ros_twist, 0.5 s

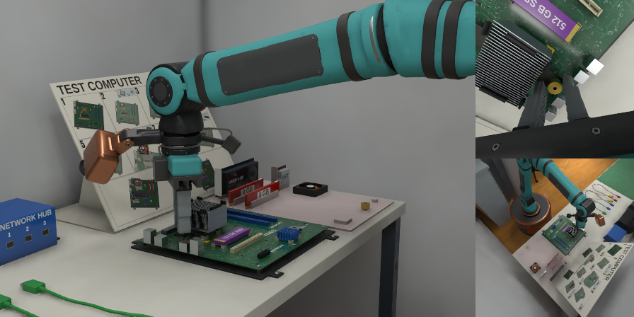R 709 322 46, 0 0 -100, -98 21 0, 23. Camera -272 720 388, 87 -45 -22, -46 -89 -1

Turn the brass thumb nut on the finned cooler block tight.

twist: {linear: {x: 0.000, y: 0.000, z: 0.000}, angular: {x: 0.00, y: 0.01, z: 1.96}}
gripper: {position: 0.023}
